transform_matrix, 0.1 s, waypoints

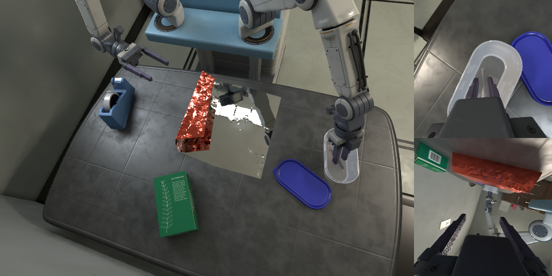R 578 -88 179, 25 96 -12, -95 22 -21, 80. L 675 557 24, 22 21 -95, 65 -76 -2, 20. Camera 1007 332 830, -33 -24 -91, -31 94 -14
right matrix: 0.181 -0.952 0.246 0.578 -0.167 0.217 0.962 -0.088 -0.969 -0.215 -0.120 0.179; gripper: 0.080
left matrix: 0.730 0.646 0.224 0.675 0.611 -0.763 0.210 0.557 0.307 -0.017 -0.952 0.024; gripper: 0.020

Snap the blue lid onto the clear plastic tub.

right matrix: 0.236 -0.938 0.255 0.589 -0.233 0.200 0.952 -0.055 -0.944 -0.284 -0.171 0.172; gripper: 0.069
left matrix: 0.735 0.638 0.229 0.674 0.603 -0.770 0.208 0.555 0.309 -0.015 -0.951 0.040
